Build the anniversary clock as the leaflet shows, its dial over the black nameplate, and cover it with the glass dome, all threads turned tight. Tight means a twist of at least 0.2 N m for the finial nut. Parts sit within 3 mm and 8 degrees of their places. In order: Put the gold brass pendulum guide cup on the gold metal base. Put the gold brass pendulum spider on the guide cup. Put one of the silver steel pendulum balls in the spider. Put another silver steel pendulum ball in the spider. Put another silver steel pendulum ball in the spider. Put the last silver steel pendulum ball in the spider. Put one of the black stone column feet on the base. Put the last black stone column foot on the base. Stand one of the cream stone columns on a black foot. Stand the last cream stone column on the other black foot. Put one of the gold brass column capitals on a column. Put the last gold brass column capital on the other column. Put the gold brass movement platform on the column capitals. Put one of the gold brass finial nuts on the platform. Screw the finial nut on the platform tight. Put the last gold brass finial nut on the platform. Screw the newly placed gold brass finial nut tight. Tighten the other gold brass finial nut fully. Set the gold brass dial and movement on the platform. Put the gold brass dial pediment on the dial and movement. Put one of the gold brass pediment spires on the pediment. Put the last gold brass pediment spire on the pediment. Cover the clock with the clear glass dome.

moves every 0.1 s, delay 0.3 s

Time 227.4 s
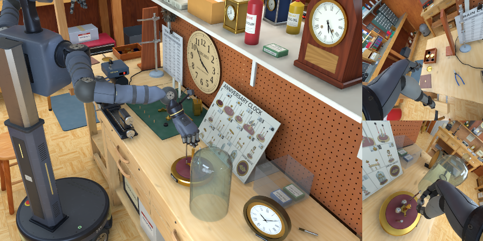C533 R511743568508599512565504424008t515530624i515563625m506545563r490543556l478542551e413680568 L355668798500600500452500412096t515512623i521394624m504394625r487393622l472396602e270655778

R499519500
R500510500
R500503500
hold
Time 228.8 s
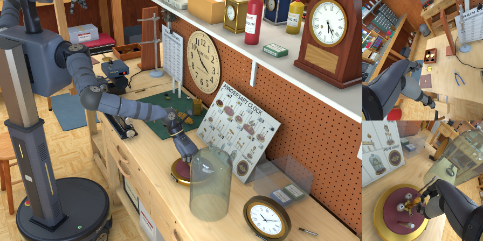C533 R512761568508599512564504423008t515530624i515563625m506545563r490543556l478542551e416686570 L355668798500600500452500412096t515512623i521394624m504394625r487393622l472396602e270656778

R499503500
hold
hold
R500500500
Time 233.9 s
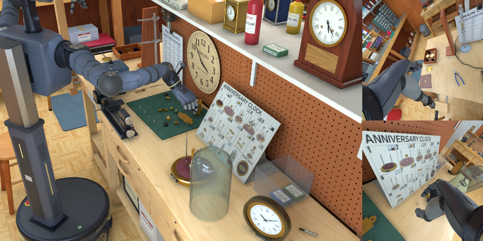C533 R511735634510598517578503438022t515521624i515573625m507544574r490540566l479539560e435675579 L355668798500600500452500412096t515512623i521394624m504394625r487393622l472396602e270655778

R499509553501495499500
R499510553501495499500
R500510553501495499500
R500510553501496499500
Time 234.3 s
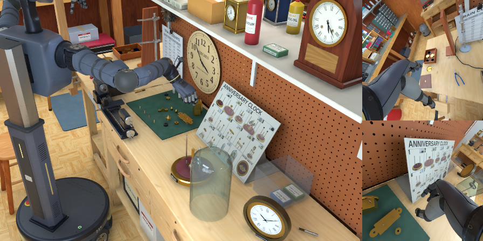C533 R511739657510598519583502444022t515521624i515573625m507544574r490540566l479539560e448677591 L355668798500600500452500412096t515512623i521394624m504394625r487393622l472396602e270655778

R499510553501496499500
R499510552501495499500
R499510552502495498500
R499511552502495498500e513505544
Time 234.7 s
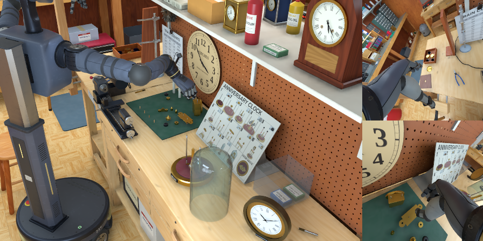C533 R511743681510597521587502450022t515521624i515573625m507544574r490540566l479539560e460678608 L355668798500600500452500412096t515512623i521394624m504394625r487393622l472396602e270655778

R499512552501495499500e510504545
R500511550501496499500e507505544
R499511545501496499500e504506541
R499507533501497499500
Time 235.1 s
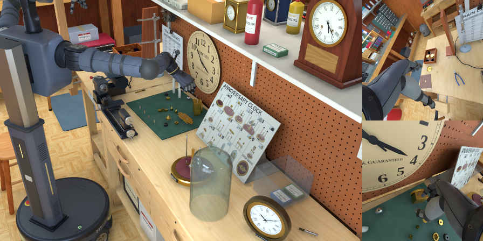C533 R510748704510597523590501457022t515521624i515573625m507544574r490540566l479539560e467681627 L355668798500600500452500412096t515512623i521394624m504394625r487393622l472396602e270655778

R500506521501498499500
R501512516
R501520515500499500500
R501522512500499500500
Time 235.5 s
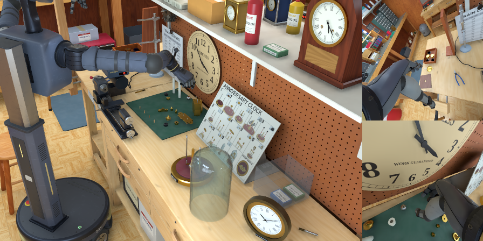C533 R510753724510596525592501462022t515521624i515573625m507544574r490540566l479539560e469683645 L355668798500600500452500412096t515512623i521394624m504394625r487393622l472396602e270655778

R501520507
R501518503
R501516502
R500510501
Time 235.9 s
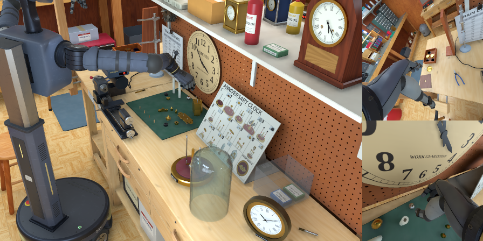C533 R511760730510596525593500463022t515521624i515573625m507544574r490540566l479539560e468687653 L355668798500600500452500412096t515512623i521394624m504394625r487393622l472396602e270655778

hold
R500500500
hold
hold
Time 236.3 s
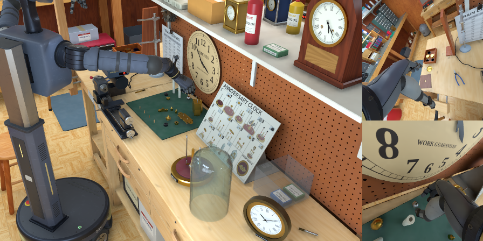C533 R511767732510596526593500463022t515521624i515573625m507544574r490540566l479539560e468690655 L355668798500600500452500412096t515512623i521394624m504394625r487393622l472396602e270655778

hold
R501506501
R501512502e499502507
R501515503
R502514503
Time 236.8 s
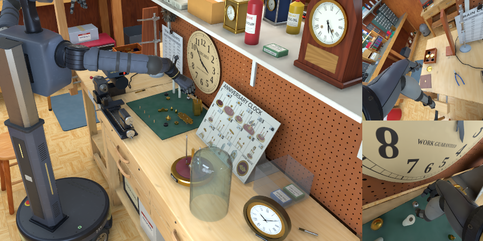C533 R511767732510596526593500463022t515521624i515573625m507544574r490540566l479539560e468690655 L355668798500600500452500412096t515512623i521394624m504394625r487393622l472396602e270655778

R500514502
R500511502
R500506501
R500502500
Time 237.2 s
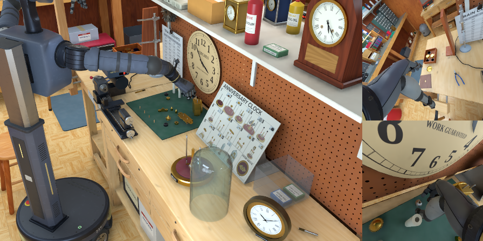C533 R512774733510596525593500463022t515521624i515573625m507544574r490540566l479539560e467692659 L355668798500600500452500412096t515512623i521394624m504394625r487393622l472396602e270656778

hold
Rt500504500i500495500
hold
hold
Rt500503501i500495500
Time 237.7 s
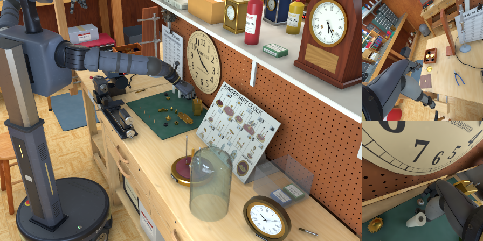C533 R512776733510596526593500463022t515521624i515573625m507544574r490540566l479539560e466694660 L355668798500600500452500412096t515512623i521394624m504394625r487393622l472396602e270655778

Ri500495500
Rt500503500i500495500
Rt500505500i500495500
Rt500506500i500495500
